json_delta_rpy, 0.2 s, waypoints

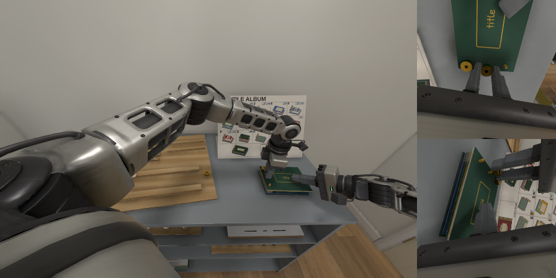R 573 -4 63, 10 86 -50, 6 50 87, 0. L 535 87 61, 0 0 -100, -89 -46 0, 20. Base. Camera 109 53 497, 63 49 -60, 62 -79 0

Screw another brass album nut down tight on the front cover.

{"right": {"position": {"x": 0.0, "y": -0.1, "z": 0.1}}, "left": {"position": {"x": -0.1, "y": 0.2, "z": -2.0}, "grip": 0.14}}
